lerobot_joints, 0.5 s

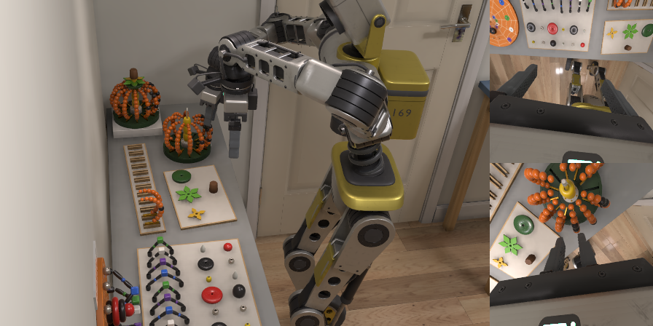R joints 49 60 -63 119 -119 89 74, 395 -255 143, 14 -4 -99, -34 -94 -1, 23. L joints -22 131 44 119 130 -83 50, 336 224 408, 0 0 -100, 0 -100 0, 110. Torso joints 456. Base. Camera 373 1330 1160, -5 -80 -60, -100 2 5
{"right_j1.pos": 49.3, "right_j2.pos": 59.6, "right_j3.pos": -62.5, "right_j4.pos": 118.9, "right_j5.pos": -118.9, "right_j6.pos": 88.6, "right_j7.pos": 73.7, "right_grip.pos": 21, "left_j1.pos": -21.8, "left_j2.pos": 131.5, "left_j3.pos": 43.6, "left_j4.pos": 119.2, "left_j5.pos": 130.1, "left_j6.pos": -83.4, "left_j7.pos": 50.4, "left_grip.pos": 100, "t1.pos": 455.9, "forward.pos": 0.0, "left.pos": 0.0, "turn_left.pos": 0.0}

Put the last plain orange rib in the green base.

{"right_j1.pos": 57.7, "right_j2.pos": 36.7, "right_j3.pos": -67.5, "right_j4.pos": 108.4, "right_j5.pos": -122.1, "right_j6.pos": 97.3, "right_j7.pos": 73.6, "right_grip.pos": 21, "left_j1.pos": -21.8, "left_j2.pos": 131.5, "left_j3.pos": 43.6, "left_j4.pos": 119.2, "left_j5.pos": 130.1, "left_j6.pos": -83.3, "left_j7.pos": 50.4, "left_grip.pos": 100, "t1.pos": 456.0, "forward.pos": 0.0, "left.pos": 0.0, "turn_left.pos": 0.0}
